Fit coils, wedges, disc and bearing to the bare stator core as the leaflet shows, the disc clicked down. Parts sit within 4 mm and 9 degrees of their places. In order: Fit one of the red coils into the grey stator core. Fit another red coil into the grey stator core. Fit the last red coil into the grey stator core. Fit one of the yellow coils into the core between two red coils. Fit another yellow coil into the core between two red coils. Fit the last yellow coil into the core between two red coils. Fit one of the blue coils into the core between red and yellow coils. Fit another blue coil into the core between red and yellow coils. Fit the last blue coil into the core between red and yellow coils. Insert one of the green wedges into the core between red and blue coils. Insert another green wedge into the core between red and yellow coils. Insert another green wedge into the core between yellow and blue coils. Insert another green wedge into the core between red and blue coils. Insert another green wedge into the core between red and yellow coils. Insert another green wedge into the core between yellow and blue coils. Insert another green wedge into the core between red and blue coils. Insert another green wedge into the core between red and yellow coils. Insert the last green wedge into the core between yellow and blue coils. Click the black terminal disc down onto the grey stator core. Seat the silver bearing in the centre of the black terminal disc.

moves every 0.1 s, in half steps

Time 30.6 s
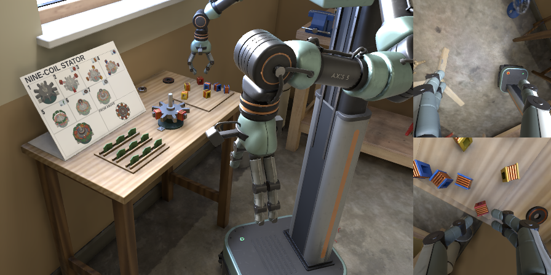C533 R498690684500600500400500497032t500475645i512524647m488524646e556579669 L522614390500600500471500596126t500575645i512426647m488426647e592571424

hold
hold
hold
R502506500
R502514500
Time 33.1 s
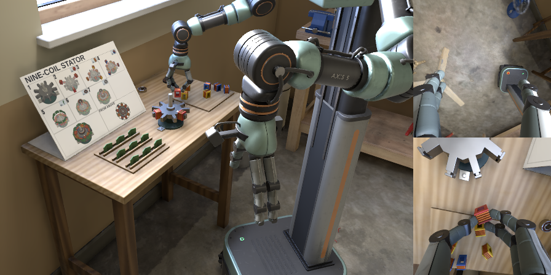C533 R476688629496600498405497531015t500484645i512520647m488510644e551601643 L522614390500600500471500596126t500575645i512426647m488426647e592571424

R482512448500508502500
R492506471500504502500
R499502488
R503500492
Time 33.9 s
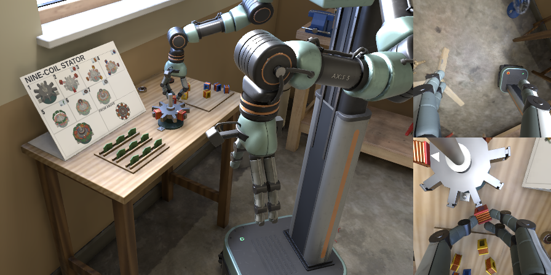C533 R473690620495600498406496534015t500484645i512520647m488510644e549604635 L522614390500600500471500596126t500575645i512426647m488426647e592571424

hold
R502498502
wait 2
R502498500500502500500
R502496496
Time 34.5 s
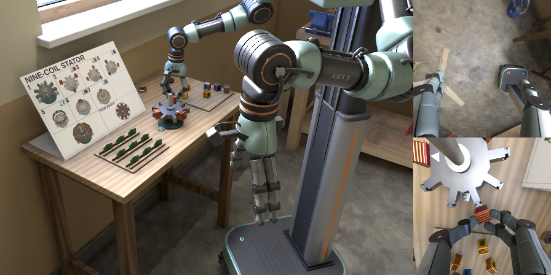C533 R473690620495600498406496535015t500484645i512520647m488510644e550604635 L522614390500600500471500596126t500575645i512426647m488426647e592571424

R501496492500502500500
R501498490500502500500
R501498490
R501498488500502500500
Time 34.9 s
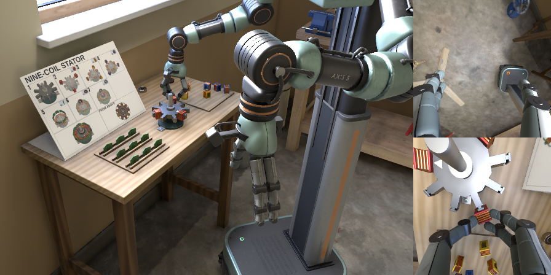C533 R473689618495600499407496536015t500484645i512520647m488510644e550604633 L522614390500600500471500596126t500575645i512426647m488426647e592571424

R501498488
R501500490
R501500490
R501498490t500506498i500488496
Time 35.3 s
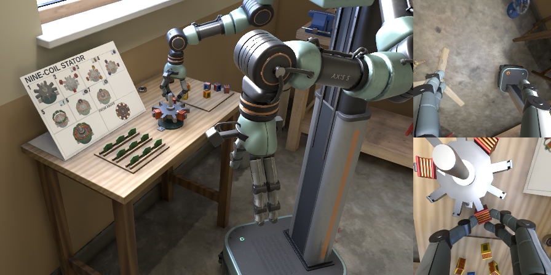C533 R473690615495600499407496537015t500484645i512520647m488510644e550605631 L522614390500600500471500596126t500575645i512426647m488426647e592571424

R501498490
R500498494
hold
hold
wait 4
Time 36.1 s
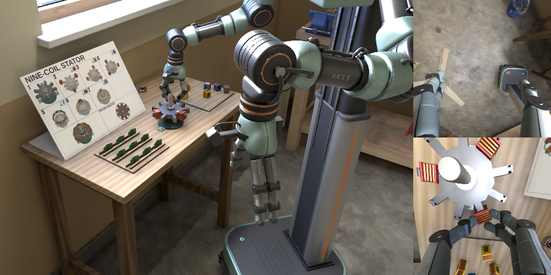C533 R473690614495600499407496537015t500484645i512520647m488510644e549606630 L522614390500600500471500596126t500575645i512426647m488426647e592571424

hold
Rt500503499i500494498
Rt500499500i500499500
Rt500498500i500502500m500502500
R502500502t500497500i500503500m500503500
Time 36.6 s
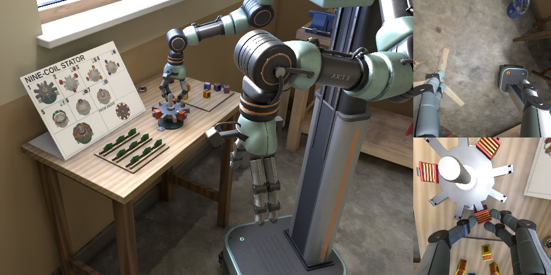C533 R473690614495600499407496537018t500481645i512522647m488511644e550606630 L522614390500600500471500596126t500575645i512426647m488426647e592571424

Ri500503500m500504500
Rt500498500
Rt500498500i500499500m500505501
Rt500498500m500506502
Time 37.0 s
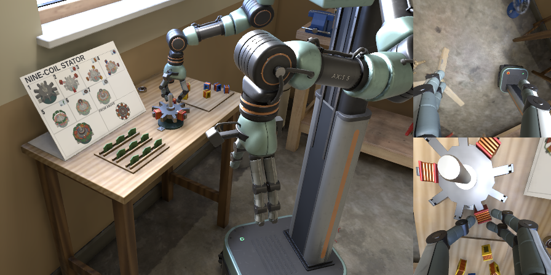C533 R473690614495600499407496537023t500479645i512523647m488515644e550606630 L522614390500600500471500596126t500575645i512426647m488426647e592571424

R502498506m500506502
R501498512
R502498520m500503501
R502498526
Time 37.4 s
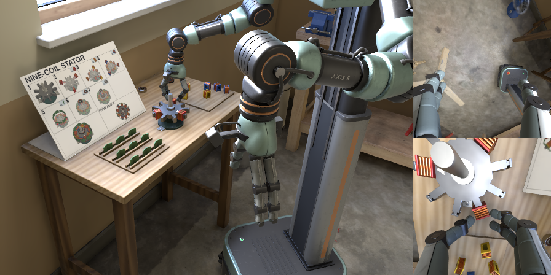C533 R473690617495600499407496537026t500478645i512522647m488521646e549605632 L522614390500600500471500596126t500575645i512426647m488426647e592571424

R500500524502502498500t500504500i500494499m500496500
R499500514502504494500
R498500502503504492500t500504500
R498500500500504494500t500501500i500499500m500500501
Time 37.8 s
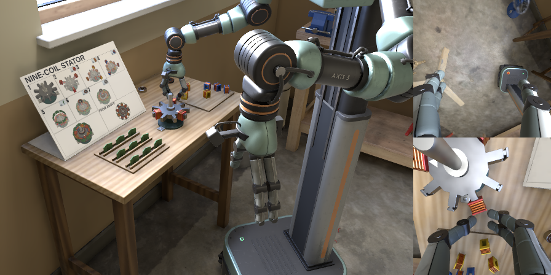C533 R472690619498600500408498538018t500482645i512517646m488517646e547604632 L522614390500600500471500596126t500575645i512426647m488426647e592571424

R498500498500502496500t500503499i500497499m500498499
R500498498t500502500i500498500m500498500
R501498490
R501498484t500505499i500497499m500496499
